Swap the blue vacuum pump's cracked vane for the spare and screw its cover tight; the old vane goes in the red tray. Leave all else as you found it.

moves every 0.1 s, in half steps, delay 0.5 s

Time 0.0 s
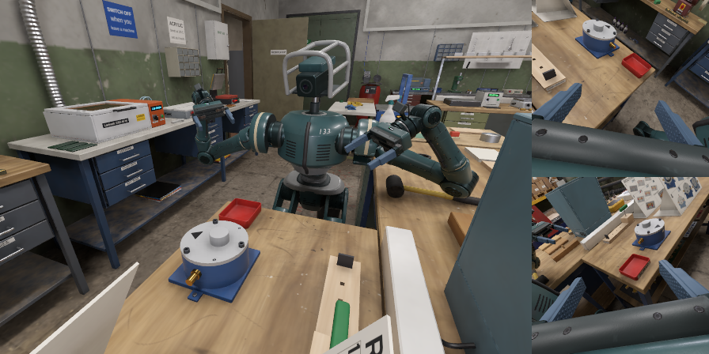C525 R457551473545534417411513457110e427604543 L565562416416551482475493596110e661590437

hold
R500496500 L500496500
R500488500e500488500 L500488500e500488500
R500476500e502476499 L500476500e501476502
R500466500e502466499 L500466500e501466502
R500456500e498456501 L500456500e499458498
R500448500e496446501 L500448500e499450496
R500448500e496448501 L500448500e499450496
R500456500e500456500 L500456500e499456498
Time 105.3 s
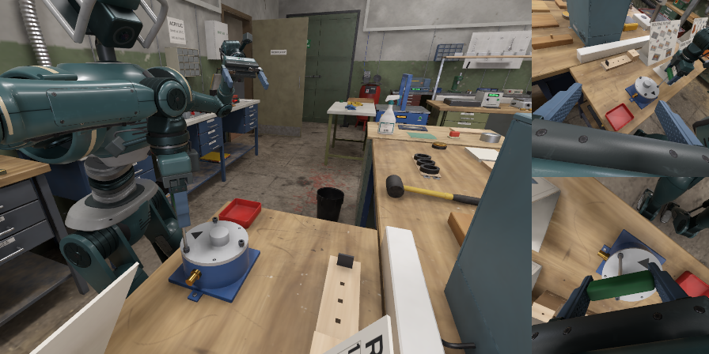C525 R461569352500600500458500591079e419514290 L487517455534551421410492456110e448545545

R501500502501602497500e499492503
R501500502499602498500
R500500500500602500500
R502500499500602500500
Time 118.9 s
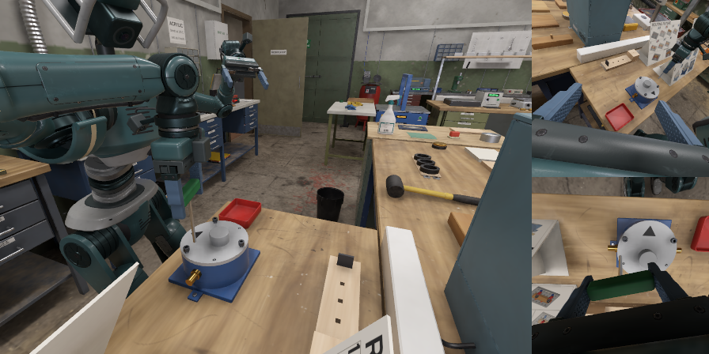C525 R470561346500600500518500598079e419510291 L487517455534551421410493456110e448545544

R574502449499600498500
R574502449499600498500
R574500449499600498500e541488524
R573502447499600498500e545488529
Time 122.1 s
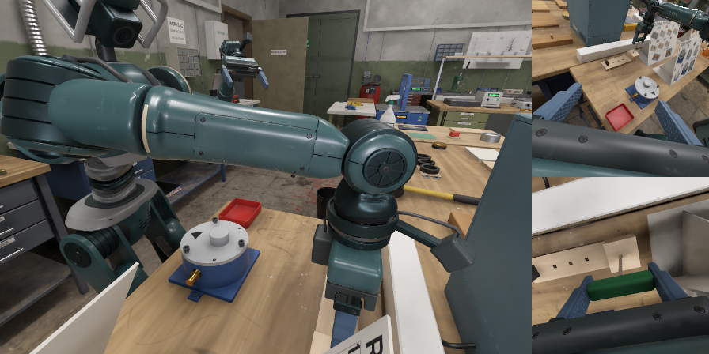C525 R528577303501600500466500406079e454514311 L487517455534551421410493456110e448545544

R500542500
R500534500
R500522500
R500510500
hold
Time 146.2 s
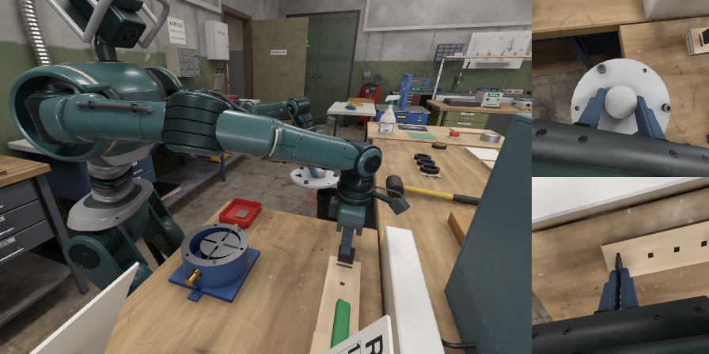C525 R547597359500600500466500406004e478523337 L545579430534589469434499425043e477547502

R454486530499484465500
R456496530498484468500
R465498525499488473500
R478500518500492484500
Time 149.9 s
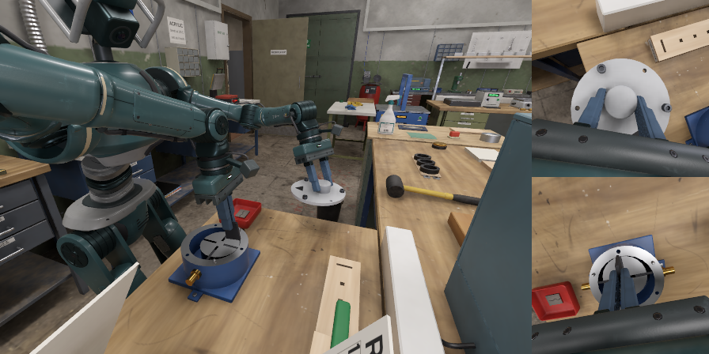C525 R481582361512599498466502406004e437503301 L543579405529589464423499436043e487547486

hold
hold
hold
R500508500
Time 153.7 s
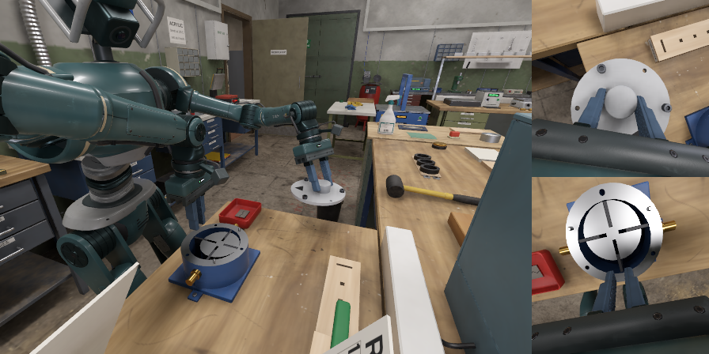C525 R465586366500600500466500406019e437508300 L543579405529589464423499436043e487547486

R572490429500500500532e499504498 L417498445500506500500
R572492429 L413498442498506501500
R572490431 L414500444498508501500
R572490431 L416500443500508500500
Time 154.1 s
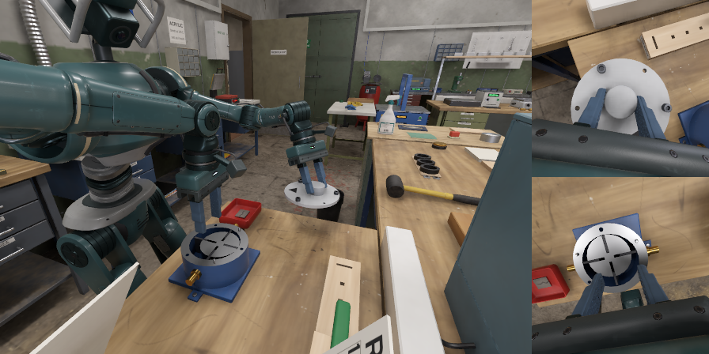C525 R475578356500600500466500406055e432506297 L536579400528589464422499438043e487548486

R574492430 L416498443500506500500
R574494430 L414498444500506500500
R572496431 L414498444498508501500
R572500431 L416498443499508503500
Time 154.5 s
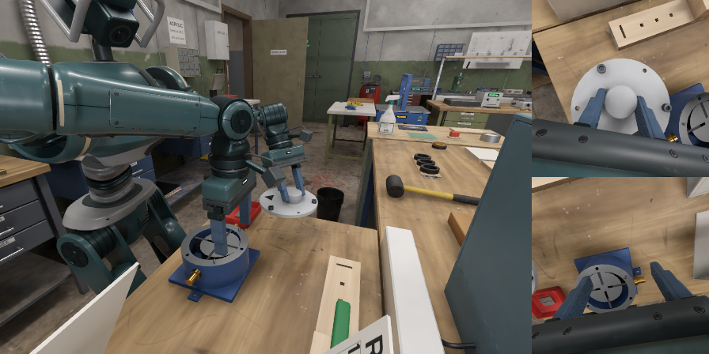C525 R491576341500600501466501406091e431507297 L518580389527589462419499441043e487550480

R573502433497500499500 L417500445501506502500
R567506438 L426504450500506500500
R557508447 L437512460
R546506460 L462520477498504501500
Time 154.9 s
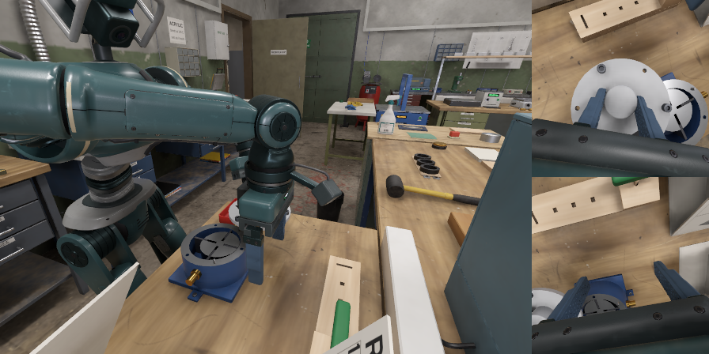C525 R506574325500600501466501406096e437508300 L500581377525589461417500445043e486551471

R532504473 L485526491500502500500
R518504486 L498518501
hold
hold
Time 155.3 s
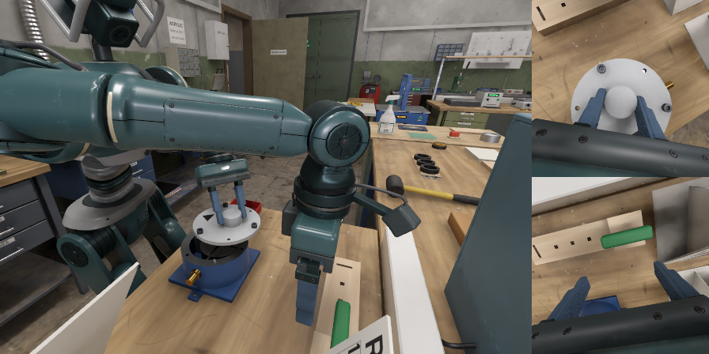C525 R521574310499600500466500406096e447512307 L483582365523589460414500449043e483552458

hold
L500496500
L500498500
L498504501
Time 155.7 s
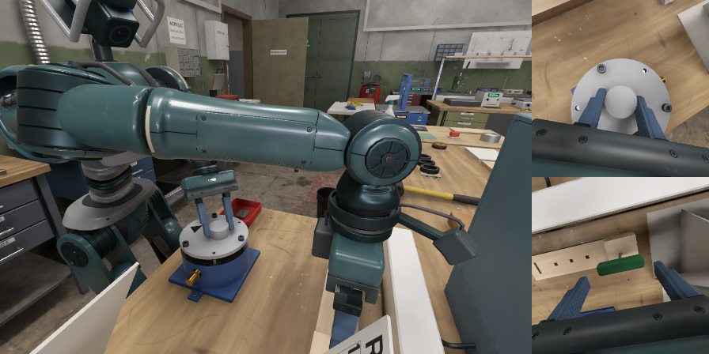C525 R528576303500600500466500406096e454515313 L478587362523589460413500450043e481555455

L498508501
L498510501
L500512500
L501512502
L499510503
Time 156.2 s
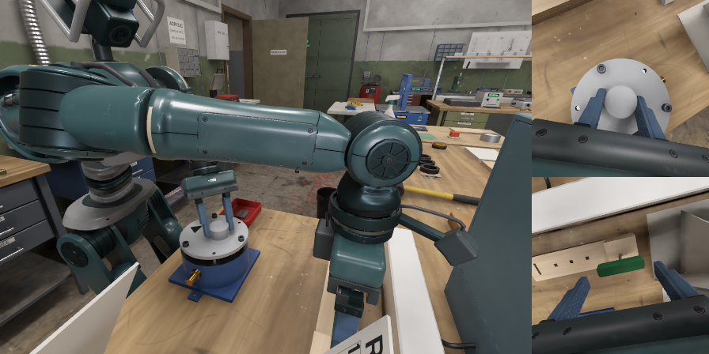C525 R528576303500600500466500406096e454515313 L478587362523589460413499450043e481555455

hold
hold
L500504500501500502523
L500502500
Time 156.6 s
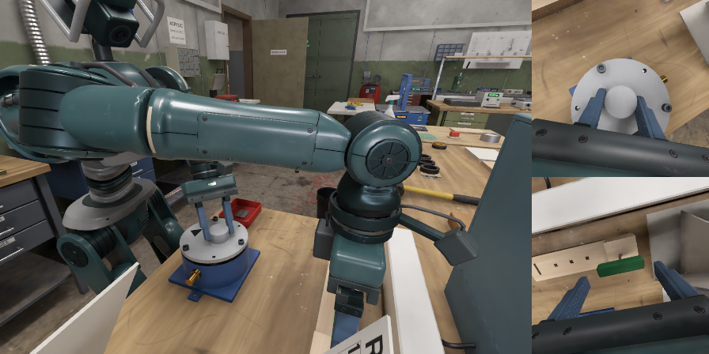C525 R528576303500600500466500406096e454515313 L477590362523589460413500450043e481556456

hold
hold
hold
hold
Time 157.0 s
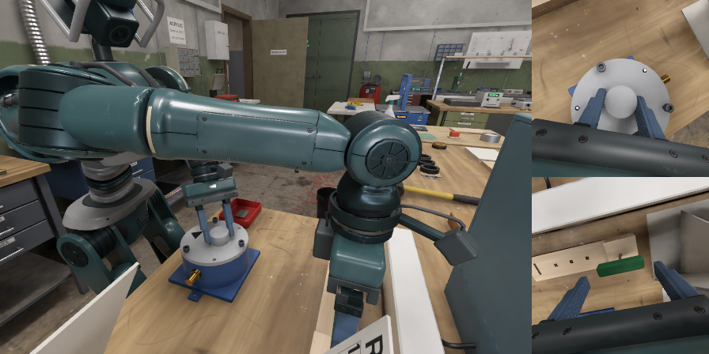C525 R528576303500600500466500406096e454515313 L477591362523589460413500450043e481557456

hold
hold
L500496500
L500480500
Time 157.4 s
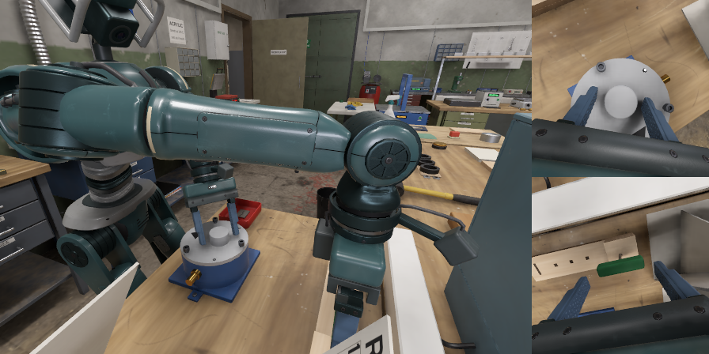C525 R528576303500600500466500406096e454515313 L477591362522589460413499450066e481557456

L501462502
L508448518500496500500
L517444538500490500500
L527466567501484502500
L536492587503480501500
L541506598503478501500e506516583
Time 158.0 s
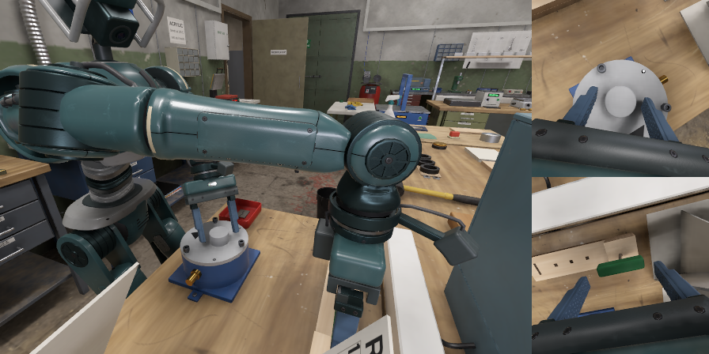C525 R528576303500600500466500406096e454515313 L478588362522589460413499450066e481556456

L540508601503476501500
L539508599503476501500
R500502500 L539508599503476501500
R500518500 L539508599503476503500
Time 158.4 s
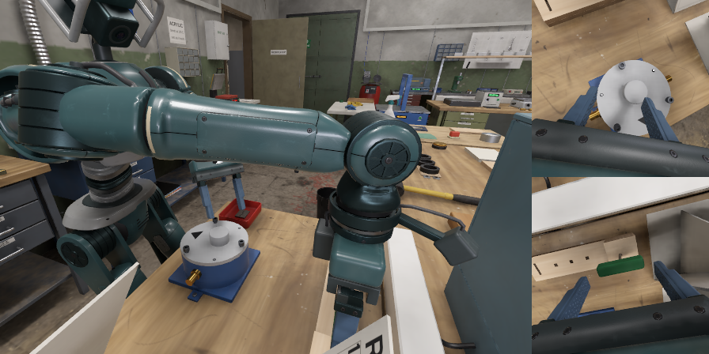C525 R528576303500600500466500406096e454515313 L482579372525589462418499443066e484552461

R500536500 L541508598503476503500
R502546499 L537508591503478501500
R502548499 L531506580503482501500
R500544500 L525504561503486501500
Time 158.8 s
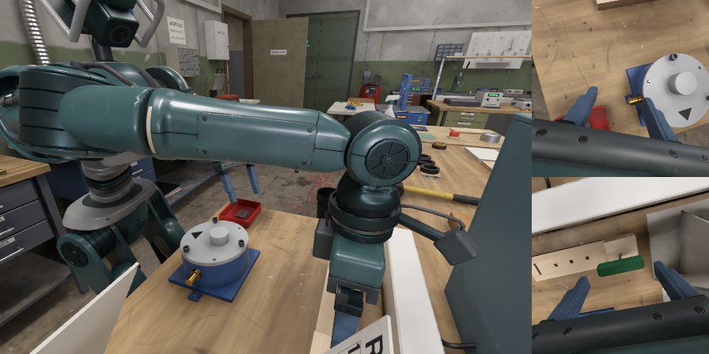C525 R528576303500600500466500406096e454515313 L491581394531590468429499429066e485555480

R500536500 L516502541503490501500
R500520500 L509502520
hold
R499500498
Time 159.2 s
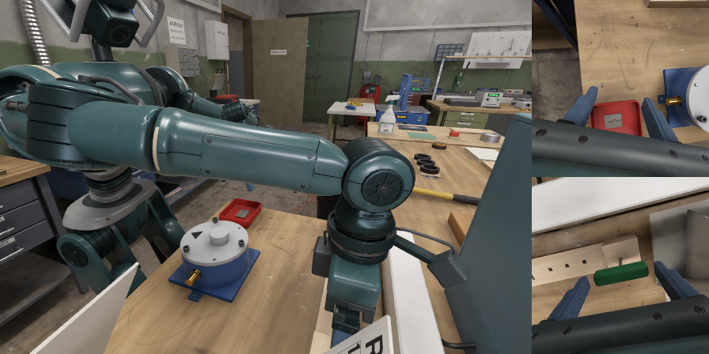C525 R529583303500600500466500406096e455518313 L499582414534590475442499418066e482555498

L500500500
hold
hold
R500500500500500500460
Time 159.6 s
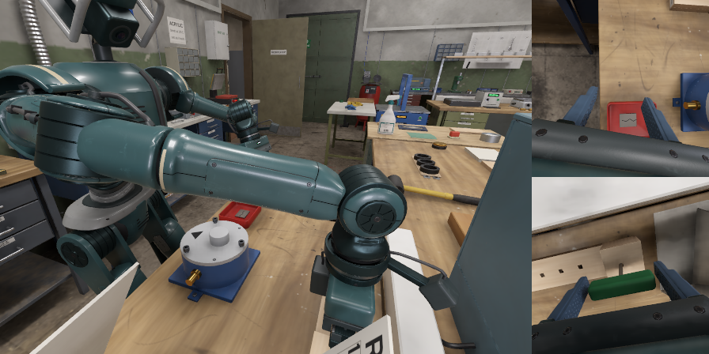C525 R529590304500600500466500406096e455522313 L502583422535591478447500415066e479554506

R500500500500500500460
R500500500500500500460
R500500500500500500460
R500500500500500500460
R500500500500500500490
R500488500500500500490
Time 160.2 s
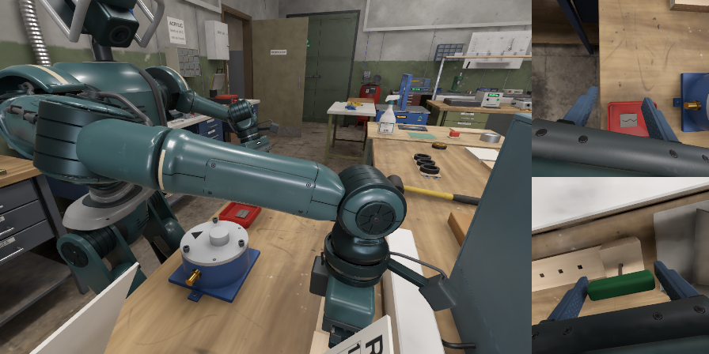C525 R529590303500600500466500406096e455522313 L502583422535591478447500415066e479554506

R500470500500500500490
R500446500
R500426500e499460503
R499412503
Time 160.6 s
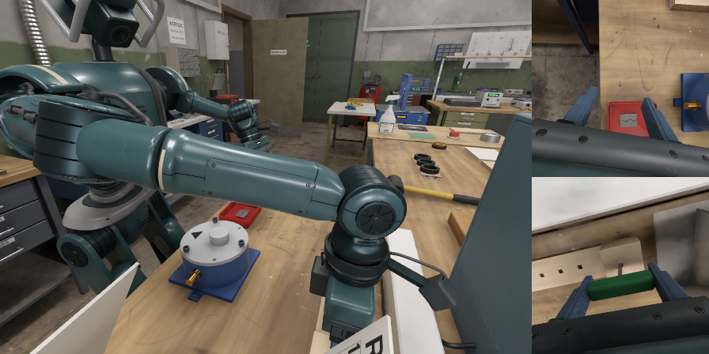C525 R529590303500600500466500406080e455522313 L502583422535591478447500415066e479554506

R492408508
R475424518501476502500
R455452531501432502500
R441476541501402502500
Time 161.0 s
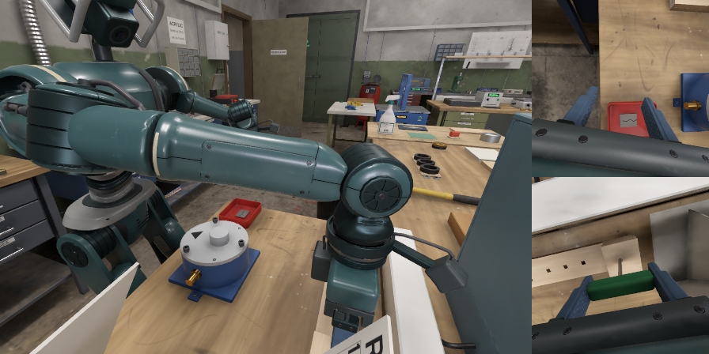C525 R528582303500600500466500406080e455519313 L502583422535591478447500415066e479554506

R437486545503394501500
R434494549503392501500
R432498549501392502500e450498465
R430500550501392502500e455498472
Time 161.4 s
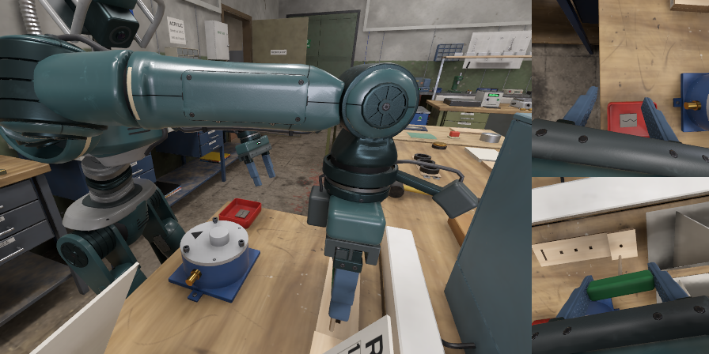C525 R525564306500600500480500402080e451509312 L502583422535591478447500415066e479554506

R432500549501392502500e458502475
R432500549502390504500e464508478
R432500549502390504500e466504482
R433500551501392502500
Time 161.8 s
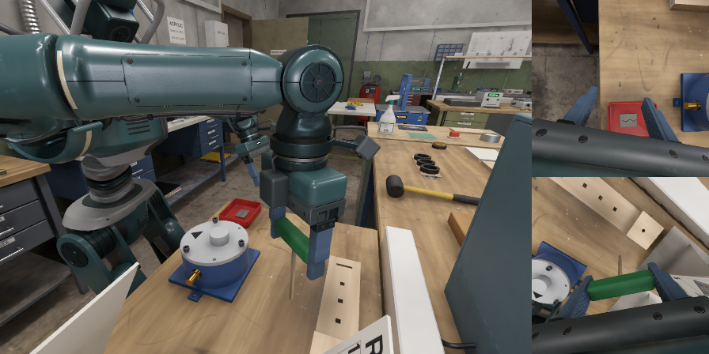C525 R511561316500600500556500417080e439507302 L502583422535591478447500415066e479554506

R433500551501392502500
R432500549501392502500
R432500549502392504500
R434498549502392504500e481502491
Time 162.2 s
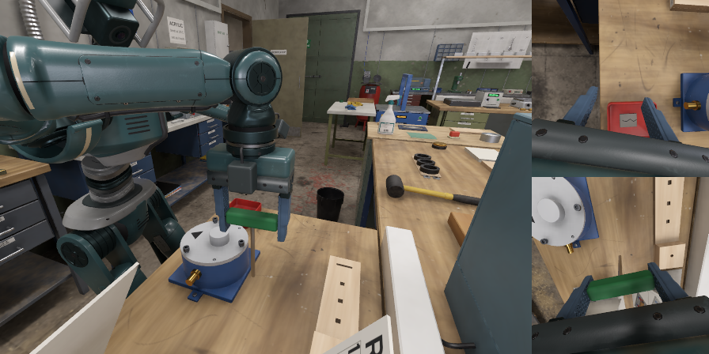C525 R497561327500600500599500485080e430507296 L502583422535591478447500415066e479554506

R438500547501392502500e484498494
R442500543501392502500e489500496
R448500536501392502500e496502500
R456498530501392502500e497502499
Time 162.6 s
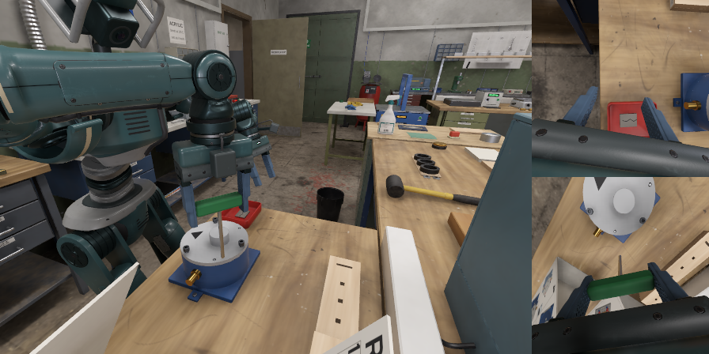C525 R482561338501600499579500561080e423509293 L502583422535591478447500415066e479554506

R467498525501392502500e503502501
R480500515501416502500e499502498
R492500506500460500500
R498500501500490500500
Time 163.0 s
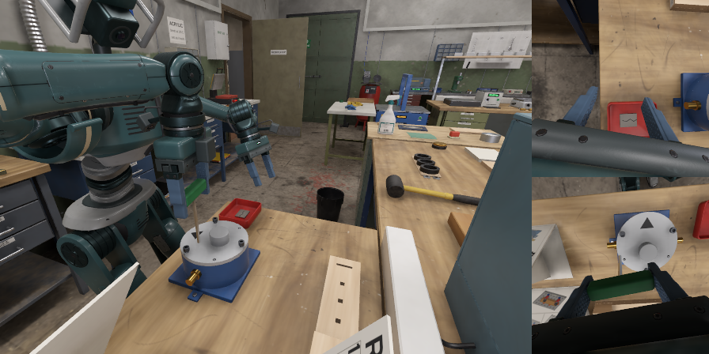C525 R469561348500600500509500600080e420509291 L502583422535591478447500415066e479554506

hold
hold
R498510501500490500500
R494520501500482500500
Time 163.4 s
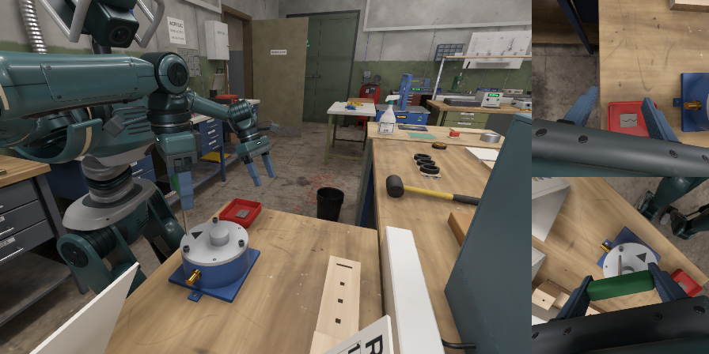C525 R463561352500600500445500583080e420510291 L502583422535591478447500415066e479554506

R493524499500488500500
R494524501500496500500
R496520502
R498514501
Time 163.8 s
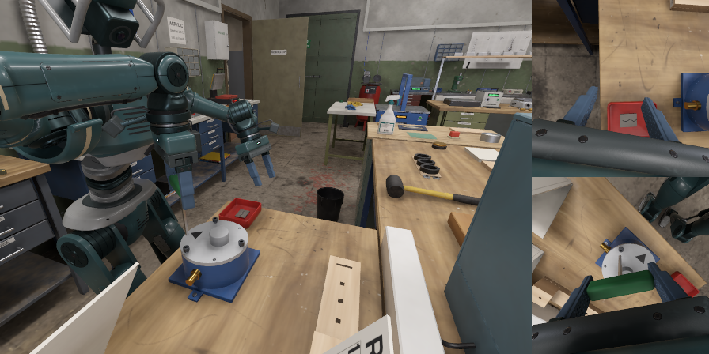C525 R463561352500600500443500582080e419510291 L502583422535591478447500415066e479554506

R497516499
R499518498
R500512500
hold
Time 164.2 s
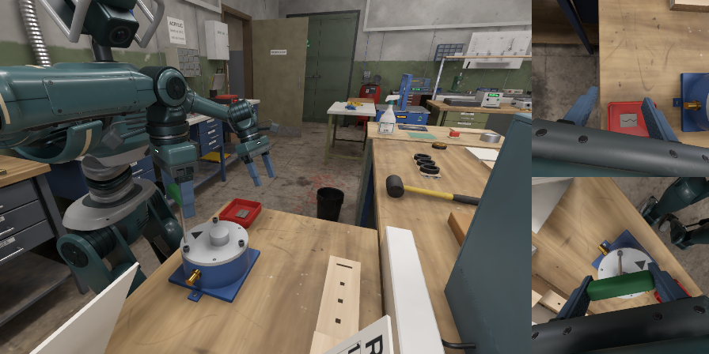C525 R461566353500600500437500577080e419512291 L502583422535591478447500415066e479554506

hold
R501500502500544500500
R501502502502586499500
R501502502502602499500e498494501
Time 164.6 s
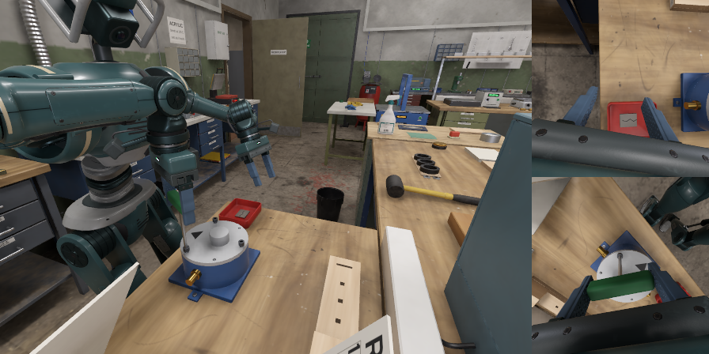C525 R461570352500600500437500577080e419514290 L502583422535591478447500415066e479554506

R503502501502604499500
R503502501502604499500
R501502502502604499500 L500500500
R501502502502604499500e498494501
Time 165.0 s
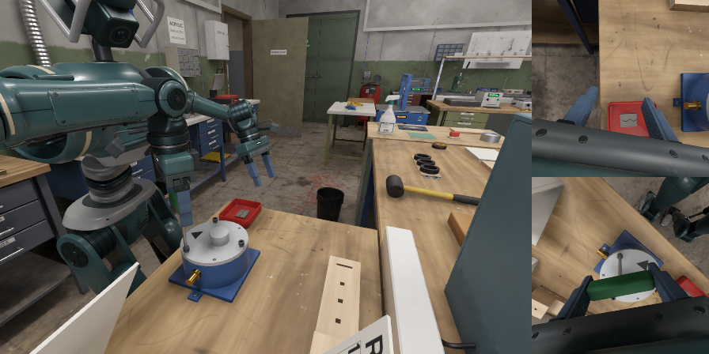C525 R461570353500600499455501589080e419514290 L502583422535591478447500415066e479554506

R501502502502604499500
R501502502502604499500
R503502501502604499500
R503502501502604499500e498494501
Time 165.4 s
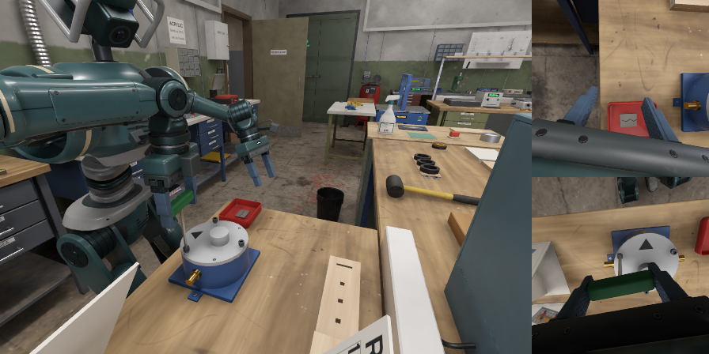C525 R461570353500600500531500595080e419513291 L502583422535591478447500415066e479554506

R500502500502604499500
R500502500501604497500
R500502500501604497500
R502502499502604499500e496494502
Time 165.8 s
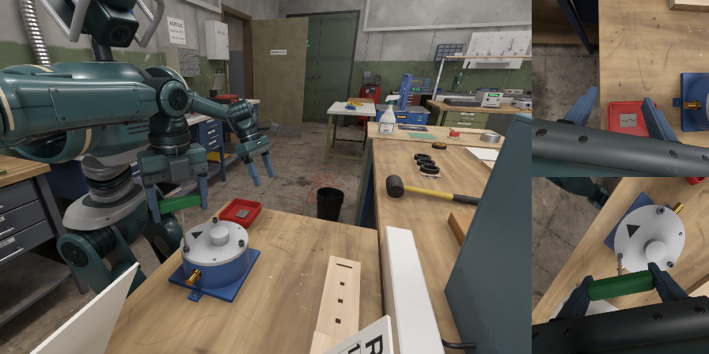C525 R461570353500600500589500546080e420512291 L502583422535591478447500415066e479554506

R502502499502604499500
R500502500500604500500
R500502500499604498500
R500502500499604498500e498494501
